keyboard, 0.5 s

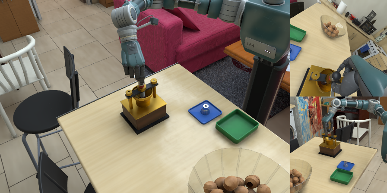R -61 588 751, 0 100 1, 23 1 -97, 21, tips 15 21 124, 15 72 126, 7 44 73, -10 41 63, -22 40 57. Camera 796, -5 67 74, 100 7 0

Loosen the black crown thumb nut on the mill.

> e50 j1 ring 0 -1 2 little 1 -1 1
